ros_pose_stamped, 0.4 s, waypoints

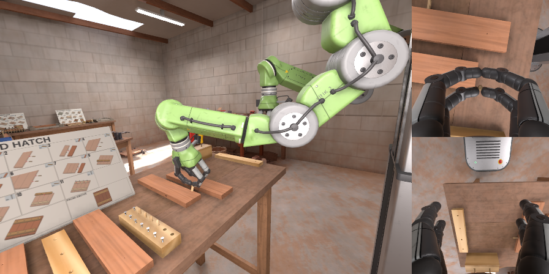R 308 -80 206, 0 0 -100, 0 100 0, 126, tips 18 -74 147, 18 74 147, -18 74 147, -18 -74 147. L 419 259 82, 4 -36 -93, -99 -12 0, 0, tips 18 8 130, 18 -5 130, -18 -9 132, -18 9 131. Base. Camera -6 672 364, 65 -73 -21, -75 -65 -6
right_pose: {position: {x: 0.3081, y: -0.0795, z: 0.2058}, orientation: {x: 0.000, y: -1.000, z: 0.001, w: 0.001}}
right_gripper: {position: 0.1261}
right_thumb: {thumb_x: 0.0184, thumb_y: -0.0738, thumb_z: 0.1467}
right_index: {index_x: 0.0184, index_y: 0.0737, index_z: 0.1467}
right_middle: {middle_x: -0.0184, middle_y: 0.0737, middle_z: 0.1467}
right_ring: {ring_x: -0.0184, ring_y: -0.0736, ring_z: 0.1467}
left_pose: {position: {x: 0.4191, y: 0.2588, z: 0.0818}, orientation: {x: 0.737, y: -0.651, z: 0.136, w: 0.122}}
left_gripper: {position: 0.0000}
left_thumb: {thumb_x: 0.0184, thumb_y: 0.0078, thumb_z: 0.1301}
left_index: {index_x: 0.0184, index_y: -0.0055, index_z: 0.1299}
left_middle: {middle_x: -0.0184, middle_y: -0.0090, middle_z: 0.1316}
left_ring: {ring_x: -0.0184, ring_y: 0.0092, ring_z: 0.1313}
base: {forward: 0.0000, left: 0.0000, turn_left: 0.000}

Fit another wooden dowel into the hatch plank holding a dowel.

right_pose: {position: {x: 0.3082, y: -0.0796, z: 0.2059}, orientation: {x: 0.000, y: -1.000, z: 0.000, w: 0.001}}
left_pose: {position: {x: 0.4655, y: 0.0979, z: 0.0721}, orientation: {x: 0.712, y: -0.702, z: 0.020, w: 0.014}}
left_thumb: {thumb_x: 0.0184, thumb_y: 0.0073, thumb_z: 0.1300}
left_index: {index_x: 0.0184, index_y: -0.0032, index_z: 0.1285}
left_middle: {middle_x: -0.0184, middle_y: -0.0042, middle_z: 0.1291}
left_ring: {ring_x: -0.0184, ring_y: 0.0049, ring_z: 0.1289}
